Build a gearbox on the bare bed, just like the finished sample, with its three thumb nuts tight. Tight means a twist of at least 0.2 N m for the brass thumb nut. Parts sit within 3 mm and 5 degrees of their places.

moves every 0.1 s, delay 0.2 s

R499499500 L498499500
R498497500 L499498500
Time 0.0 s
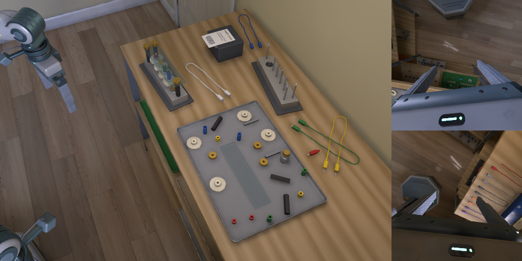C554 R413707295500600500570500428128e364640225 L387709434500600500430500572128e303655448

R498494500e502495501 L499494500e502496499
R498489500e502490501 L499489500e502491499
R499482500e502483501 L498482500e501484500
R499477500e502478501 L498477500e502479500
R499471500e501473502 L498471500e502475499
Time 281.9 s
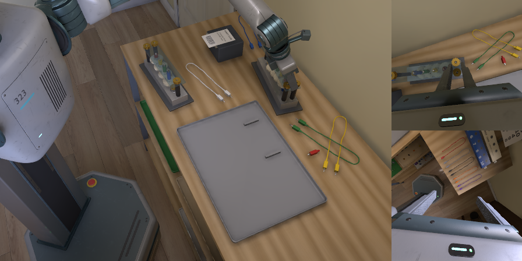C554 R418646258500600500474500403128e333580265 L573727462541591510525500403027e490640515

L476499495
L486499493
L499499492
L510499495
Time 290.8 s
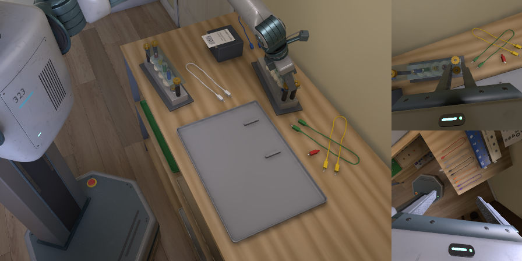C554 R418646259500600500474500403128e333579264 L572727462540591511524501403027e490640515

L477499497e494496507
L475499495
L483499492
L494499490
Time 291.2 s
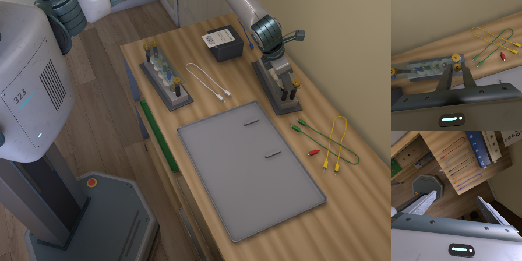C554 R418646258500600500474500403128e332579264 L568727462541590510524500403028e489640518

L507499493
L517499499
L523499503
L523501505
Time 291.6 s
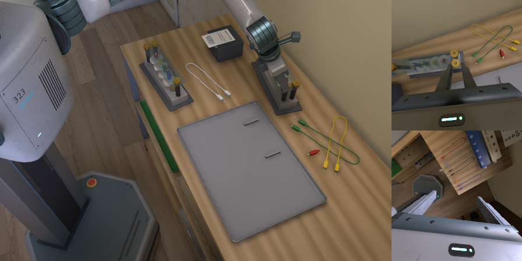C554 R417646259500600500474500403128e332579264 L566726460541591511524500403028e489639517

L513499507
L501498509
L490499506
L483499502
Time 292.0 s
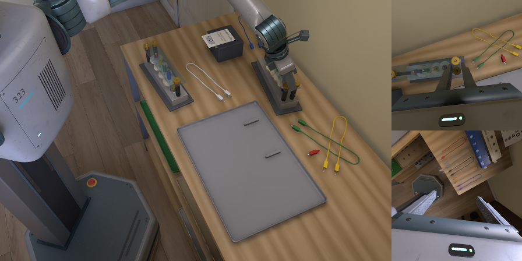C554 R418646259500600500474500403128e333579264 L572727462540591511524500403028e490640515

L481499499
L482498498
L487499499
hold
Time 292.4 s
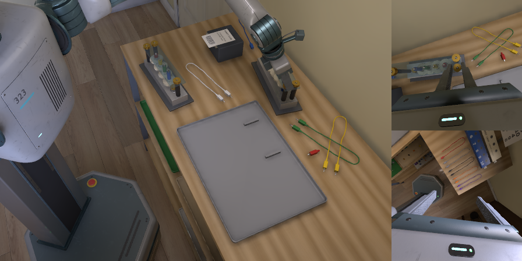C554 R418646258500600500474500403128e332579264 L568727462542590510524499403028e489640518

hold
hold
hold
hold
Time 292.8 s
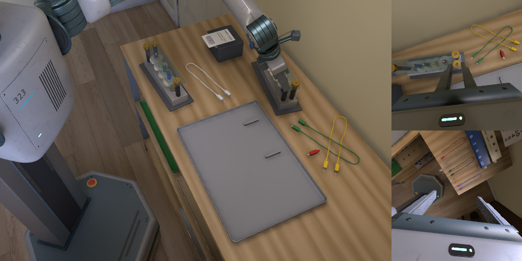C554 R418646258500600500474500403128e332579264 L566726461541591509523499403028e488640519

L500500503500495500500
L501500503500491500500
L502500503501486500500e510497487
L503500503501483500500
L504500503501481500500
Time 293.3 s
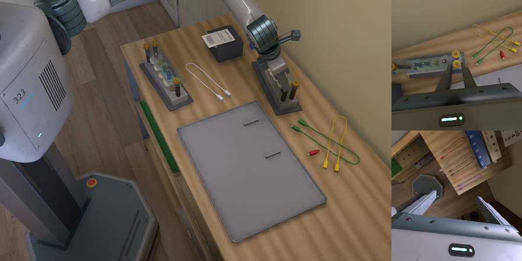C554 R418646258500600500474500403128e332579264 L566726461541591510527499404028e488640518

L504499502501480500500
L503499501500482500500
L502499501500486500500
L501500501500491500500
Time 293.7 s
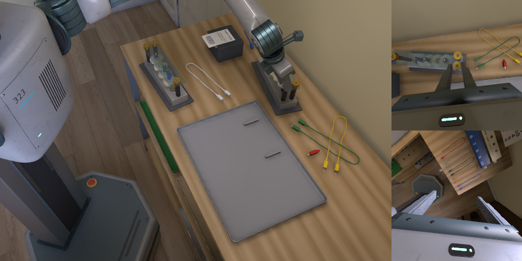C554 R418646258500600500474500403128e332579264 L567727461538591517542499409028e492640513

hold
hold
hold
hold
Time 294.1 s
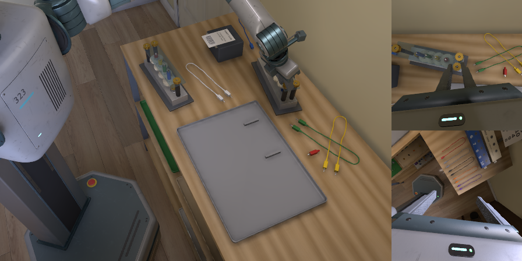C554 R418646258500600500474500403128e332579264 L568727461535591523556500417027e494640510

L499499500500500500473
hold
hold
hold
L499499500500504500500
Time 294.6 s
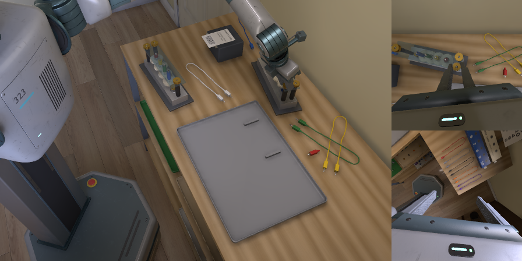C554 R418646258500600500474500403128e332579264 L568727461535591524556500417024e494640509

L499499500500512500500
L499499500500519500500
L500499501500523500500e489498515
L499499501500520500500
L499499501500513500500
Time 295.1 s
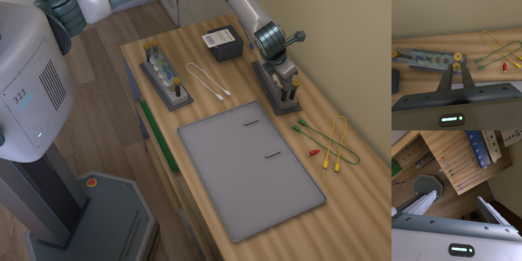C554 R418646258500600500474500403128e332579264 L568727461538591519545500411024e493640512

hold
hold
hold
hold
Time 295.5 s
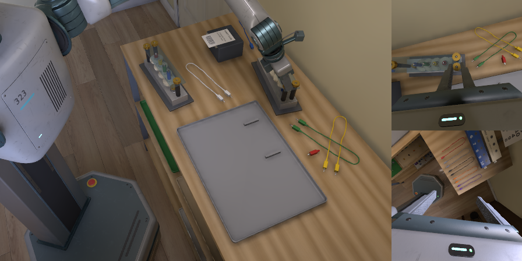C554 R418646258500600500474500403128e332580265 L568727461540591513532500405024e490639515

L499499500500507500500
L499499500500512500500
L499499500500512500500
hold
hold
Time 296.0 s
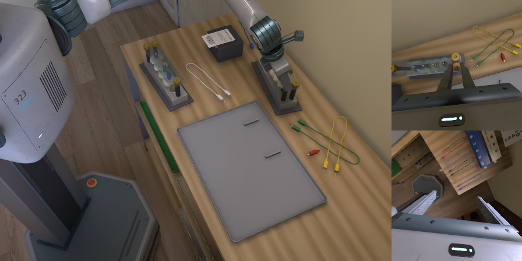C554 R418646258500600500474500403128e332580265 L568727461541591510525500403024e489640517

hold
hold
hold
L499499501500507500500
L499499501500512500500
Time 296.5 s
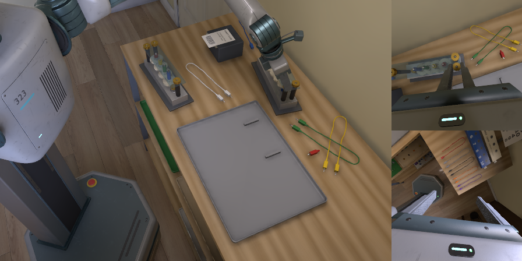C554 R418646258500600500474500403128e332580265 L568727461541591509521500402024e488640518

L499498501500512500500
hold
hold
hold
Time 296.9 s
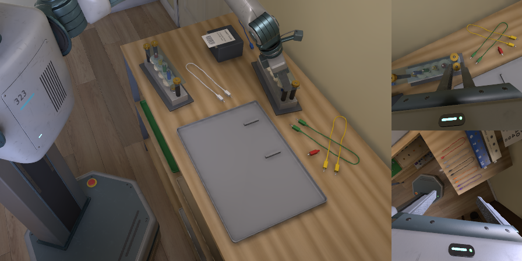C554 R418646258500600500474500403128e332580265 L568727461542591504511500401024e487640520

hold
L499499500500509500500
L499499500500516500500
L499499500500522499500e491498510
L499499501500524499500
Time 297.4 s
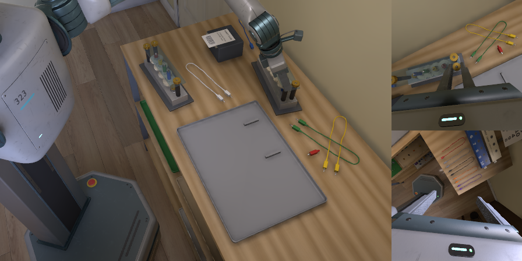C554 R418646258500600500474500403128e332580265 L568727461542591503508500400024e486640520

L499499501501524500500
L499498501501524500500
L499498501501524500500
L499498501500523499500
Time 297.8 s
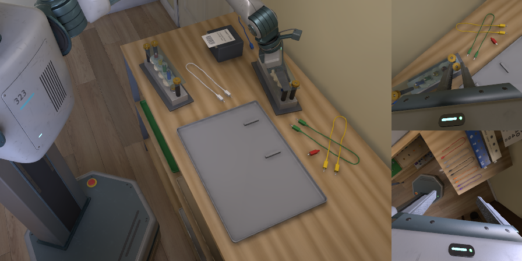C554 R418646259500600500474500403128e332580265 L568727461541591492483499401024e483640524

L499498501500517499500
hold
hold
hold
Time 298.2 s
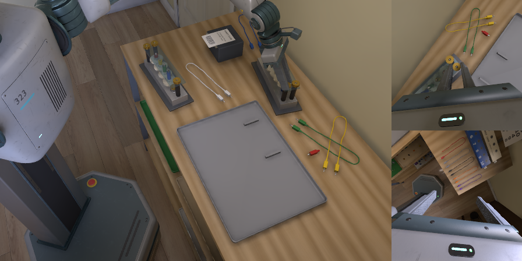C554 R418646258500600500474500403128e332580265 L568727461538591482459499409024e481641527

hold
hold
L499498501500500500510
L499498501500500500506
L499499500
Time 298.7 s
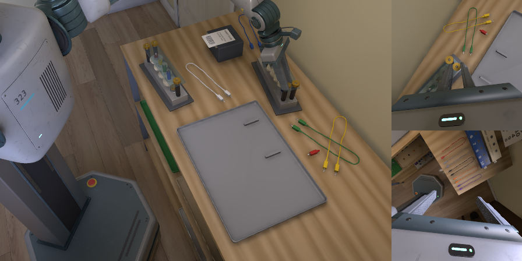C554 R418646258500600500474500403128e332580265 L568727461538591481457499410024e481641527

hold
hold
hold
hold
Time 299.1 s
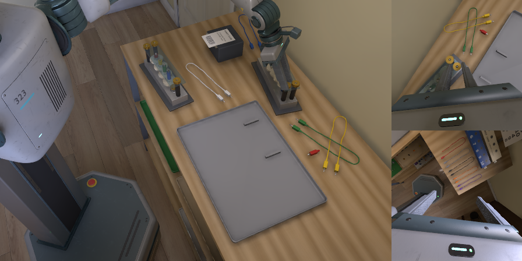C554 R418646259500600500474500403128e333580265 L568726461538591481457499410030e481641527

hold
L499490500
L498481500501500500540
L496470499501500500540
L492464498500500500540
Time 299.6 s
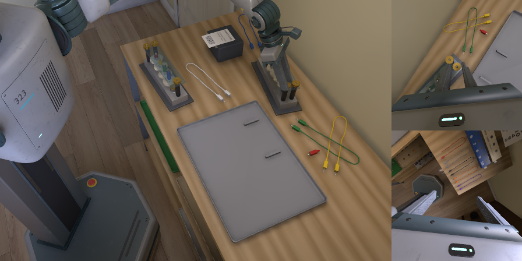C554 R418646259500600500474500403128e333580265 L568726461538591481457499410030e481641527

L484463495500500500540
L475466492e489487509
L468469488e487485510
L464471487
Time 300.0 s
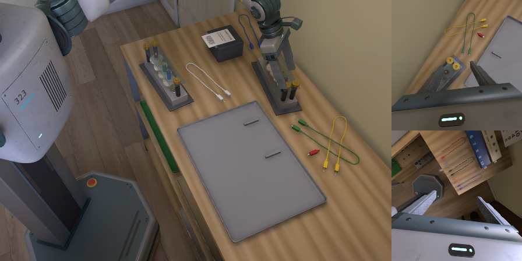C554 R418646258500600500474500403128e332580265 L566716461538591482457500410099e479638529

L466477489
L473482491
L483489494
L491494497
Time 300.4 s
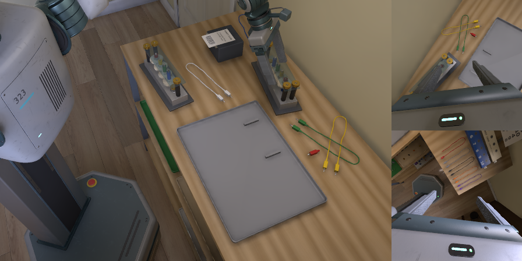C554 R418646258500600500474500403128e333579264 L556707457539590482457500410099e474634533

hold
hold
hold
hold
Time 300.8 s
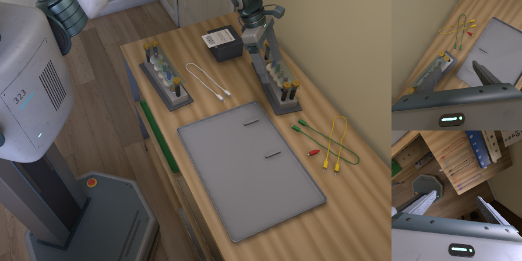C554 R418646258500600500474500403128e333579264 L552704456538591482457500410099e473633534

hold
hold
hold
hold
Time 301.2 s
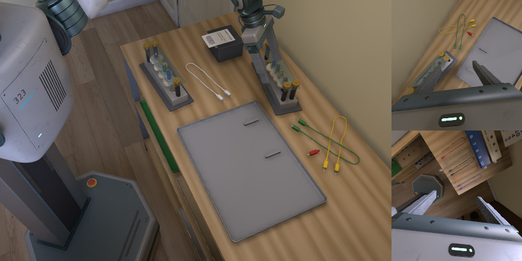C554 R418646259500600500474500403128e333579264 L551704456538591482457500410099e473633534

hold
hold
hold
hold
